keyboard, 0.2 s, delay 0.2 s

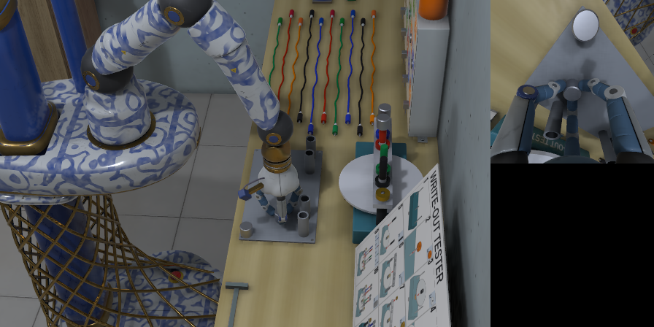R -16 1281 1202, 0 100 0, -9 0 100, 23, tips 0 -20 146, 17 10 146, -17 10 146. Base. Camera 1302, -5 68 73, 100 7 0

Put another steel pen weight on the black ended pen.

> d1 r11 x15
